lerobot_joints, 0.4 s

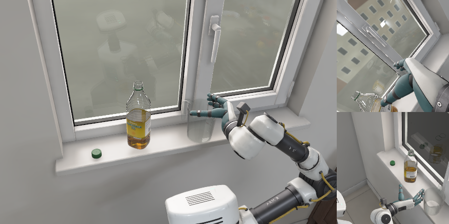R joints 78 136 125 -96 79 -43, 268 -408 242, 98 -12 -12, -12 -99 3, 96, tips 15 -12 123, 21 106 124, 4 106 125, -13 107 122, -28 104 102. Torso joints 177. Camera 37 360 771, 34 -74 -58, -89 -45 5
{"j1.pos": 78.3, "j2.pos": 136.5, "j3.pos": 125.2, "j4.pos": -96.4, "j5.pos": 79.1, "j6.pos": -43.1, "grip.pos": 100, "thumb_x.pos": 14.9, "thumb_y.pos": -12.0, "thumb_z.pos": 123.1, "index_x.pos": 21.1, "index_y.pos": 105.6, "index_z.pos": 124.2, "middle_x.pos": 3.9, "middle_y.pos": 106.3, "middle_z.pos": 125.3, "ring_x.pos": -12.6, "ring_y.pos": 106.7, "ring_z.pos": 121.6, "little_x.pos": -28.1, "little_y.pos": 104.4, "little_z.pos": 102.2, "t1.pos": 177.1}

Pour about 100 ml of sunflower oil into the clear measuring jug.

{"j1.pos": 69.5, "j2.pos": 129.8, "j3.pos": 116.2, "j4.pos": -93.0, "j5.pos": 69.5, "j6.pos": -59.6, "grip.pos": 100, "thumb_x.pos": 14.9, "thumb_y.pos": -12.0, "thumb_z.pos": 123.1, "index_x.pos": 21.1, "index_y.pos": 105.6, "index_z.pos": 124.3, "middle_x.pos": 3.9, "middle_y.pos": 106.3, "middle_z.pos": 125.3, "ring_x.pos": -12.6, "ring_y.pos": 106.7, "ring_z.pos": 121.6, "little_x.pos": -28.1, "little_y.pos": 104.3, "little_z.pos": 102.2, "t1.pos": 177.1}
